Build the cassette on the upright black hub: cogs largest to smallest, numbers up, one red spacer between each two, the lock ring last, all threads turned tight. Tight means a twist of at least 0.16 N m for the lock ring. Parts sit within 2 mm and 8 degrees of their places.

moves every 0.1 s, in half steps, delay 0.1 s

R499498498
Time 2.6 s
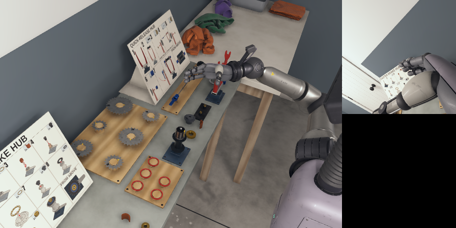C542 R536644449448492415415513551081t513490603i518589604m503590605r489590602e646677469

hold
Ri501500500r500491501
Rm501500500r500464495
Ri502500500m502500500r502447473
Rr502457456
Rr502481464
Rr501496481
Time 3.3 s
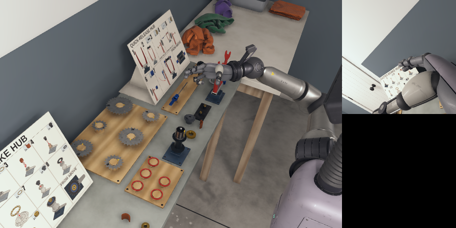C542 R536644449448491415415513551081t513490603i520589604m505590605r491534569e646677469

hold
Rr500500495
B504498500
B514494499
B528487499
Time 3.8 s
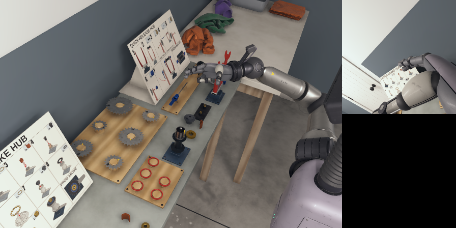C542 R536644450448492415415513551081t513489603i520589604m505590605r492533556e645677470

B541481498
B550477498
B555475497
B555475498
R500498494 B551476498
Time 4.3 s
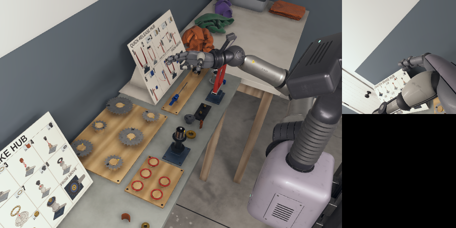C542 R519644471447491416415513552081t513489603i520589604m505590605r491534555e628677491

B543480498
B532485498
B518492499
hold
hold
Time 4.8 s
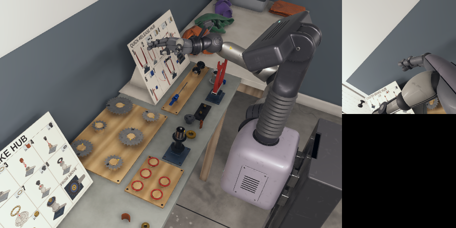C542 R507645487447491416416513552081t513489603i520589604m505590605r491534555e618677504

hold
hold
hold
hold
hold
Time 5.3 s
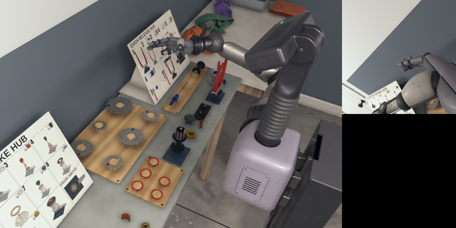C542 R508644486447491416416513552081t513489603i520589604m505590605r491534555e619677503

hold
hold
R495500504502502499500
R487502512506508500500
R476504524513514502500
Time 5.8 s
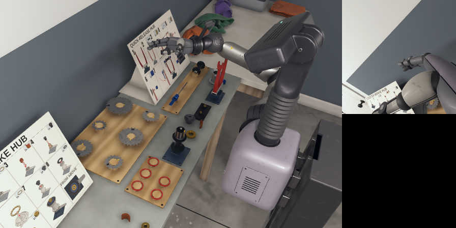C542 R507644486446492416416512553081t513489603i520589604m505590605r491534555e618677503

R467506535522520504500
R458506546529524506500
R450506557536530508500
R444504565545532509500
R440502572553534511500
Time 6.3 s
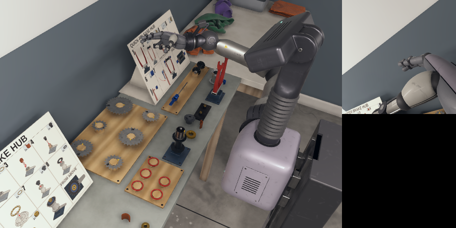C542 R498646497431507428427495569081t513489603i520589604m505590605r491534555e615671505

R437494573563536514500
R435490570572534516500
R433484562581530519500
R433478549590522521500
R432478531598514521500
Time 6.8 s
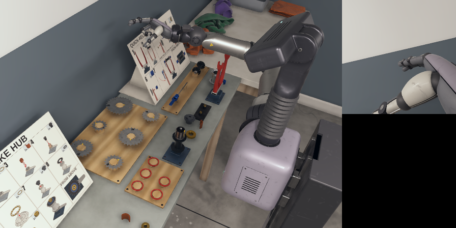C542 R484645513415529456447449568081t513489603i520589604m505590605r491534555e605660507

R430480511606504520500e435448499
R429488488612494516500e427446495
R429504465617482513500e424448490
R431524446619472506500e420450484
R436546434621462499500e415454480
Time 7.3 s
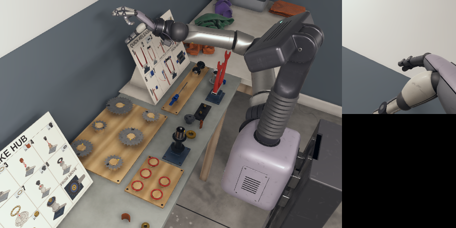C542 R468645512412545482454411503081t513489603i520589604m505590605r491534555e589648506

R445568427620454491500e415458475
R456592432620448481500e416464471
R470610442615444472500e415468467
R483622459610444463500e416474465
R498624480606446456500e419478462
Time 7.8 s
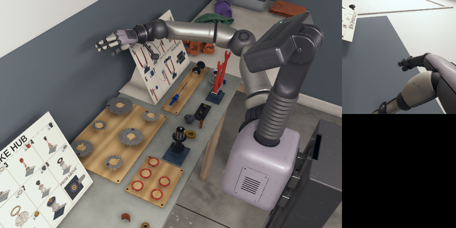C542 R460665499424566499461453421081t513489603i520589604m505590605r491534555e571641500

R511618501601450448500e423482459
R521606521594454444500e426486456
R527586536588460444500e430490456
R531566547581466444500e437494456
R533544553576472448500e444496459
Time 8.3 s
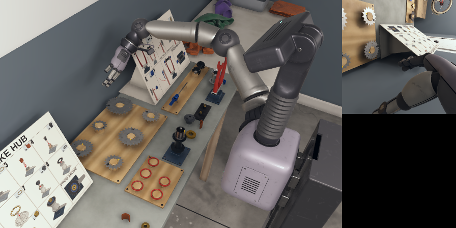C542 R464687505450582529489528404081t513489603i520589604m505590605r491534555e555638491

R531524553568480450500e451498461
R528510550562486456500e455500463
R523498543553490461500e463502467
R519492536545492468500e469502472
R514488527534494475500e475502478
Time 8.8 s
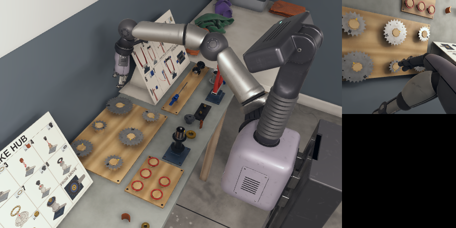C542 R471690517471575560516565426081t513489603i520589604m505590605r491534555e546638484

R512488519526498482500e483502484
R507490510515500489500
hold
hold
hold
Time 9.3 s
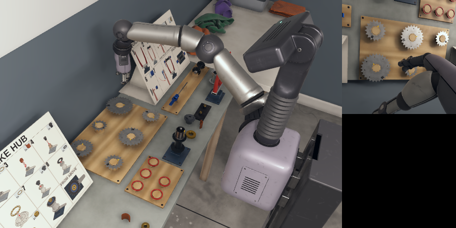C542 R472689520477570568522572434081t513489603i520589604m505590605r491534555e544638481

hold
hold
R503496495
R502496493
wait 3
R503518495t500507501i500490501m500493500
R504542493t500512501i500485501m500488500
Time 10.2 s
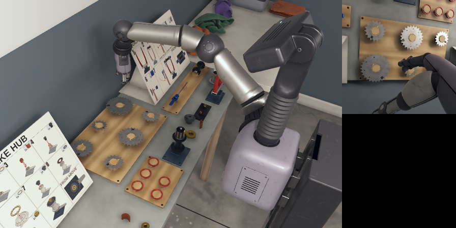C542 R472688519477570568522572434081t513490603i520588604m505589605r491534555e544638481

R506576492t500512501i500487500m500488500
R505602490502498499500t500512500i500489500m500488500
R507620488t500512500i500488500m500488500
R509628487t500513500i500488500m500488500
R509626487t500512500i500488500m500488500
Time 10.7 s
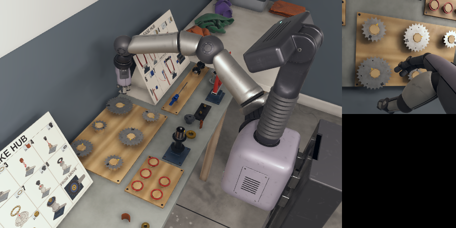C542 R473708518477569568523572435047t513509605i520566605m505570605r491534555e544642484

R509620489t500511500i500495500m500489500
R505600490t500505500i500496500m500495500
R504576493t500503500i500498500m500496500
R502552493
R503534495t501508498i500495499m500495498r500500499
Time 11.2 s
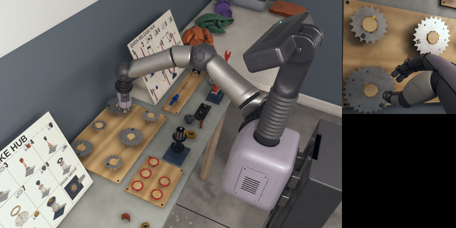C542 R474730516477569568523572435025t513520605i520557605m505558605r491534555e540650485

R501518498t500503499i500498499m500498499r500501500
R501506498t500501500i500501500m500501500
Rt499498501m500502501r500500501
hold
hold
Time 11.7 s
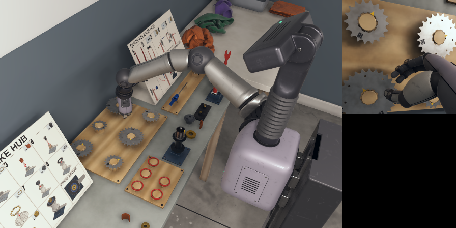C542 R475734516476569568523572435022t512522605i520557605m505557605r491534556e540651485

R499510496
R497522497500502500500
R497536497
R498538499505500503500
R500532500509500503500
R499522502514500506500
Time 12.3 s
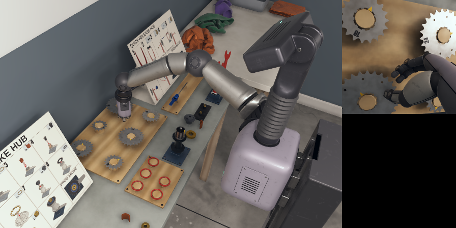C542 R474740516476568569522573435022t512522605i520557605m505557605r491534556e537655484

R498512507521500508500
R495504512526500511500e487492483
R494500516531500512500
R493498519530500510500
R494498521530500510500
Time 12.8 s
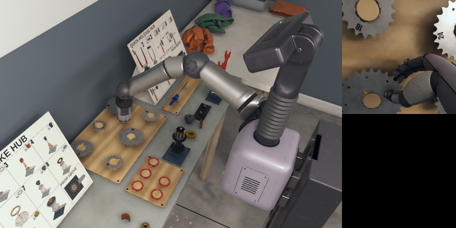C542 R473742519473554580517584449022t512522605i520557605m505557605r491534556e535654480

R493498519526500509500
R495498512518500505500
hold
R501498502502500501500
hold
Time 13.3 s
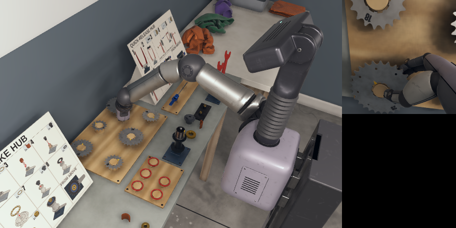C542 R472742523471541587513591461022t512522605i520557605m505557605r491534556e532654476

hold
R503500495502500501500t500505500i500496500m500496500
R502504493504500501500t500506500i500495500m500495500
R503506491506500500500t500506500i500495500m500495500
R504506493504500501500t500505500i500495500m500495500
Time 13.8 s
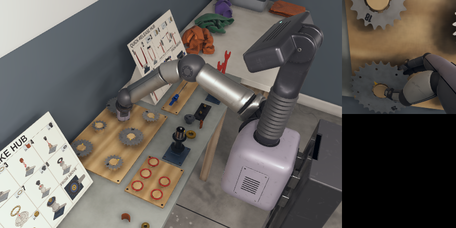C542 R472742523470539587513592463014t512527605i520553605m505553605r491534556e531654475

R502504493504500501500t500505500i500495500m500495500
R503502495502500501500t500505500i500495500m500495500
R501500498t500505500i500495500m500495500
Rt500505500i500494500m500495500
Rt500502499i500497500m500499500
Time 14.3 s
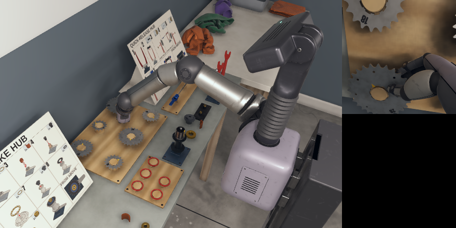C542 R472743522470537588512593465001t512533605i520546606m505546606r491534556e530654473

Rt502514494i498494497m500495496r500500498
Rt504526487i497489494m499490493
Rt505533481i496486492m499486491r500500497
Rt505530483
Rr500500498
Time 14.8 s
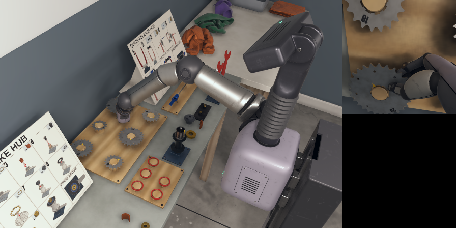C542 R472743522470537588512593465000t513536604i523544605m504545604r491534553e530654473

R501496498502500499500r500500498
R501494498504500501500r500500498
R501488496509498503500
R501484496516498506500t504530482r500500498
R501476496524500510500
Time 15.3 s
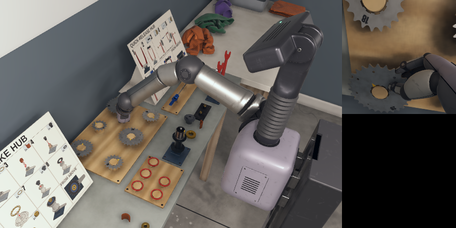C542 R472742522469534589511594468000t513535604i523543604m504544604r491534551e529652470

R501466496530500510500
R503452495530500510500i493487493r500501498
R503440495526500509500
R503432495521500508500
R501436498514502506500e506466473
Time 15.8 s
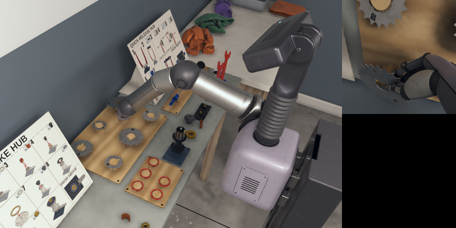C542 R472733522467514593505599487000t512535604i520543604m504544604r491535548e525648456

R499456498r500501499
R502476499
R501492498502500499500
hold
hold
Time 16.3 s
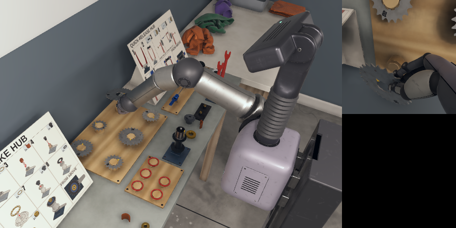C542 R472726522468509594503600491000t512535604i520544604m504544604r491536547e526644455

R514490483502502501500e504488493
R530484468502506501500e511472488
R554472442504514501500e523450485
R569464425507520502500e530440489
R578458412507524502500e538436493
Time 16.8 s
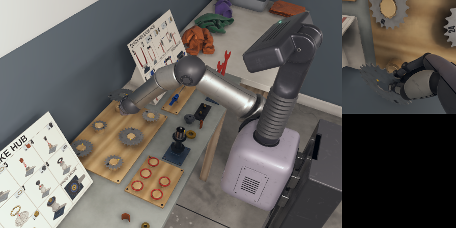C542 R478723516472507596502600493000t512535604i520544604m504544604r491536547e529638453

R581456409509526502500e538442495
R582454406509528502500e536448487
R584454406511530501500e532454476
R584456406511530501500e530462481
R586460405511532501500e525468478
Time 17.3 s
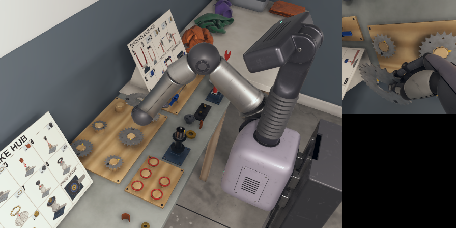C542 R496714496491501600500600499000t512535604i520544604m504544604r491536547e537626449

R587466407511532501500e520474475
R589474406510532499500e511484482
R590484404510530499500e504492480
R589494402510530499500e497502490
R585506408508528500500e486514489
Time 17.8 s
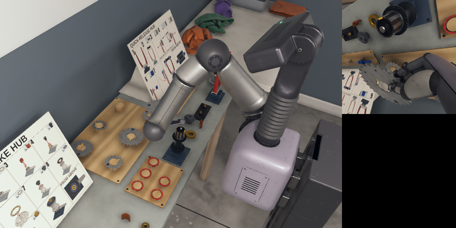C542 R515708476513494599500600506000t512535604i520544604m504544604r491536547e539623445

R577518416508526498500e475528499
R554534442506520498500e464544511
R528548469503514497500e456556522
R507546489502508499500e462554526
R500538500e471542521
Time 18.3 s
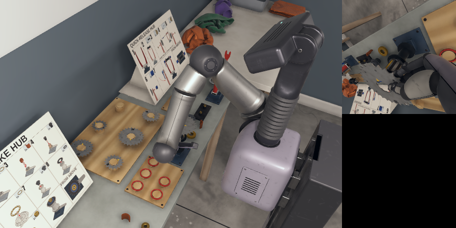C542 R527714463527489596502599511000t512535604i520544604m504544604r491536547e533631448

Re485524513
R502508499
hold
R501500498
hold
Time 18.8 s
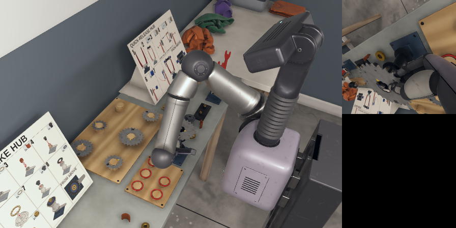C542 R527718463528489595502599511000t512535604i520544604m504544604r491536547e531634449

hold
R502500501499500498500
R504502505t504530482m500488493
R504502505501502498500
hold
Rm498489494
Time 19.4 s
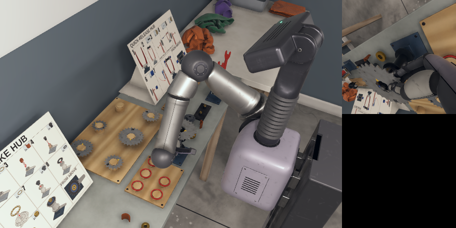C542 R528718464529488595503599511000t512535604i520543604m506544604r491536547e530635450

hold
hold
Rm497489495
hold
R502500499
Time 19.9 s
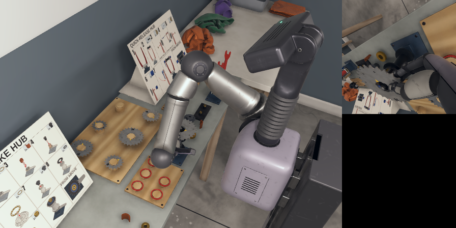C542 R528718464529488595504599511000t512536604i520543604m508545604r491536547e530635450

hold
Rt505530483m496488494
R500498500
hold
R500498500
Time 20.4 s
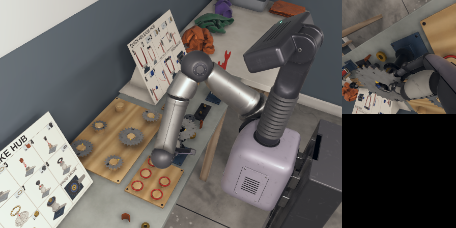C542 R528718464529488595504599511000t511536604i520543604m508545605r491536547e530635450

Rt506530482m496487493
R502498499497500505500
R502498499497498511500
R500496500496498516500
R499496498497498518500
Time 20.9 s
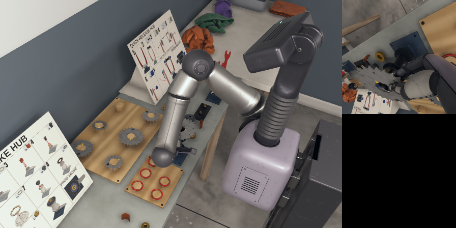C542 R528718464529491595498600510000t512536604i520543604m508545605r491536547e531633450

R499496498495498518500
R499498498496498516500t507530482m496486492
R500496500497500511500
R502498499
hold
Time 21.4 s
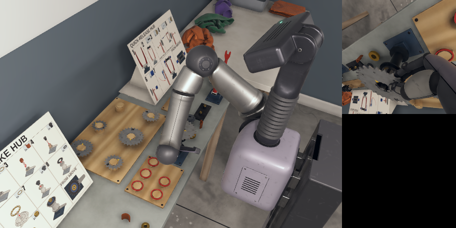C542 R528718464529497596488599507000t512536604i520543604m506545605r491536547e534630450

hold
hold
R501498498503500497500
R501496496505500494500
hold
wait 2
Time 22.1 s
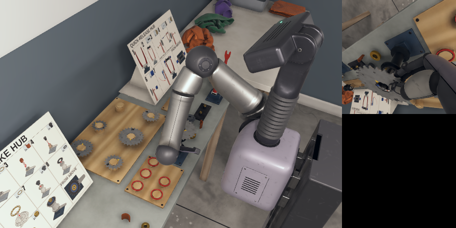C542 R528718464529494596490599509000t512536604i520543604m506545605r491536547e533631449

hold
R500502500502498499500
R500504500t508530482i497487494m498485491
R500506500
hold
R502506499i500485493m499487493
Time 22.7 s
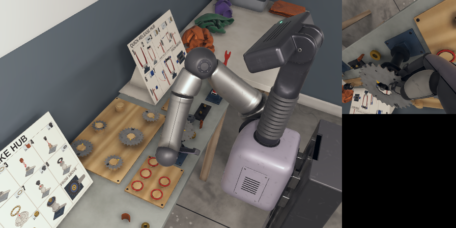C542 R528718464528493596491599510000t512536604i515545605m504544604r491536547e532632449

R502506499
R500508500
R500506500t506530482m497486491
R500504500502500499500
R502500499
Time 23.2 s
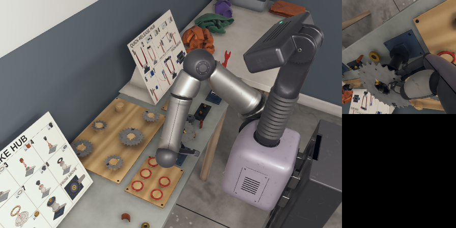C542 R528720464528493596491599510000t513536604i518544605m506544604r491536547e532633448

hold
hold
R500502500
R500504500
R500510500
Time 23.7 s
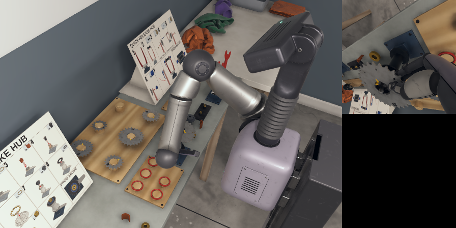C542 R528720464528493596491599510000t513536604i518544605m506544604r491536547e531633448

R500514500e492514507
R500518500e489520512
R502520499e488524516
R502524499t505531482i498488494m498487493e488526516
R500526500e486528517
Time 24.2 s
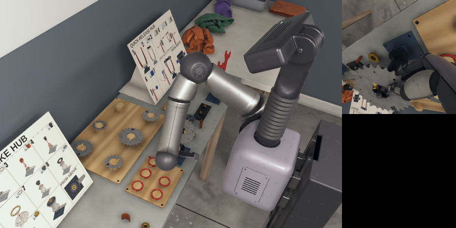C542 R528723464528492596491599511000t511532605i517541604m505541603r491536547e529637450

R500526500i500489494m499490494e489524512
R499524502
Ri501493496m500494495
R499516502t507541479
hold
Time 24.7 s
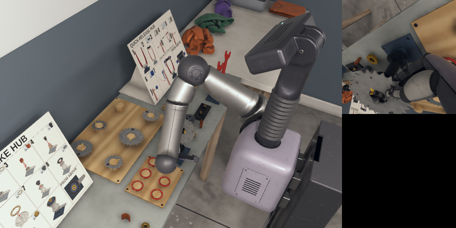C542 R528725463528491596491599512000t510524606i517535600m504535600r491536547e528639451

Ri499496498m500497498
Ri499497498
R499512502t505533487m500498499
R499502498t501512497i499499499m500499499
R500492492t500499500i500501500m500501500
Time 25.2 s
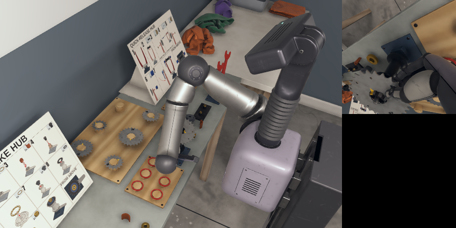C542 R528725463528491596491599512000t510523606i517534600m505535600r491536547e528639451

R498490488492500500500t500499500i501502500m499502500
R497490482490500503500t500497499i501503500m499503500
R496490472481500506500t500496499i501504500m499504500
R492490467473500508500t502497499i502512503m500511503r500499504
R491488463467500510500t502501499i502513504m500512504
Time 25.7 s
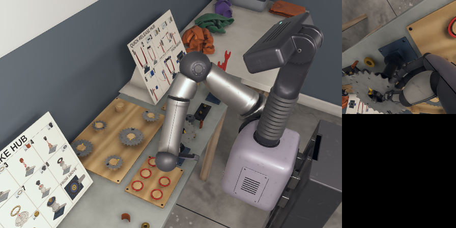C542 R527723459528502596488599501009t510520605i519541601m503541601r491535548e531636453

R490484466464500511500t502504500i501511504m501511504r500500505e529474548
R492476465462500512500t501504500r500499505e538472555
R493472469463500509500t501503500i500503501m501504502
R496476478475500508500m501502501r500499503
R497486489487500504500t501501499
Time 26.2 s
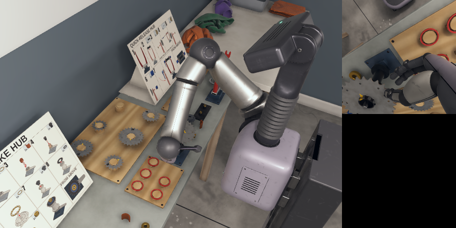C542 R525720452527529592481595476016t512524605i520553605m505553605r492534555e538630463

hold
R499500498t500501500
hold
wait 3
R502502499
hold
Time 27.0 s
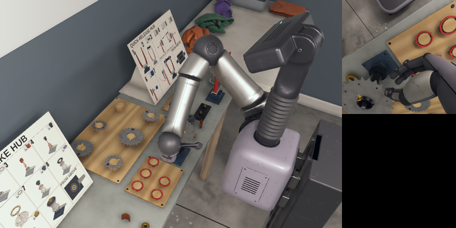C542 R525719452527531591480594474015t513525605i520553605m505553605r492534555e539629464

hold
hold
R499478498
R498456501496500499500
R497438511484496503500
